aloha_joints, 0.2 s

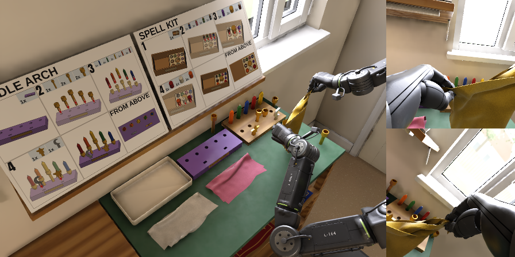R joints 143 24 -125 114 69 -63 99, 548 -68 309, 35 -4 -94, 93 -8 35, 0, tips 11 40 103, 19 43 106, 2 41 107, -11 38 102, -24 40 92. L joints 45 45 -42 128 30 -62 95, 538 83 207, 34 -71 -61, -94 -28 -20, 0, tips 12 -45 99, 18 -47 105, 4 -47 104, -11 -42 102, -24 -44 92. Torso joints 651. Base. Camera 120 905 1091, 53 -45 -72, -65 -76 0
[0.781, 0.790, -0.727, 2.233, 0.516, -1.084, 1.663, 0.00, 0.012, -0.045, 0.099, 0.018, -0.047, 0.105, 0.004, -0.047, 0.104, -0.011, -0.042, 0.102, -0.024, -0.044, 0.092, 2.497, 0.412, -2.190, 1.985, 1.213, -1.093, 1.736, 0.00, 0.011, 0.040, 0.103, 0.019, 0.043, 0.106, 0.002, 0.041, 0.107, -0.011, 0.038, 0.102, -0.024, 0.040, 0.092, 0.651, 0.000, 0.000, 0.000]

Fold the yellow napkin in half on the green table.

[0.894, 0.780, -0.773, 2.227, 0.566, -1.208, 1.568, 0.00, 0.018, -0.069, 0.081, 0.016, -0.026, 0.094, 0.004, -0.037, 0.099, -0.011, -0.042, 0.102, -0.023, -0.045, 0.092, 2.485, 0.467, -2.195, 2.009, 1.180, -1.040, 1.688, 0.00, 0.019, 0.075, 0.077, 0.014, 0.018, 0.092, 0.006, 0.025, 0.097, -0.011, 0.038, 0.102, -0.023, 0.040, 0.092, 0.651, 0.000, 0.000, 0.000]
